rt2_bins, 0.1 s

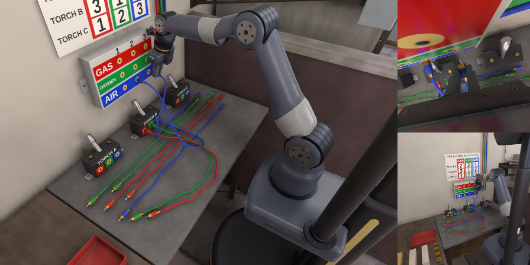R 687 -90 207, 30 0 -95, 1 -100 0, 15. Base. Camera 88 620 748, 35 -63 -69, -86 -51 3

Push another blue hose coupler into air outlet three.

0 132 128 128 128 128 128 255 128 128 128
